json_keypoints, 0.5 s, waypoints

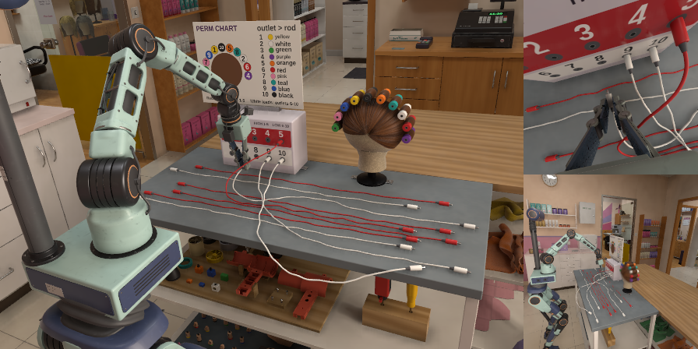R 642 32 66, 25 1 -97, 0 -100 0, 12. Base. Camera -585 -711 702, 79 43 -43, 45 -89 -8
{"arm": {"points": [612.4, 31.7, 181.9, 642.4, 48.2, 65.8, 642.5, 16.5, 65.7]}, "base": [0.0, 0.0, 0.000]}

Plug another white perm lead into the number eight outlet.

{"arm": {"points": [658.6, 27.9, 186.8, 689.1, 41.9, 70.8, 689.2, 15.3, 70.7]}, "base": [0.1, 0.0, 0.000]}
